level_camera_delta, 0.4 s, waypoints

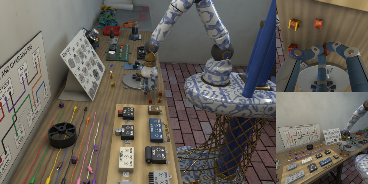R 92 686 1166, 0 100 0, -94 0 34, 11, tips 0 -5 145, 14 9 148, -16 9 148. Base. Camera 743, 3 52 86, 100 -5 0

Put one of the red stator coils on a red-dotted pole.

R519470583499483501489t500500500i490499496m510500496 B500500500
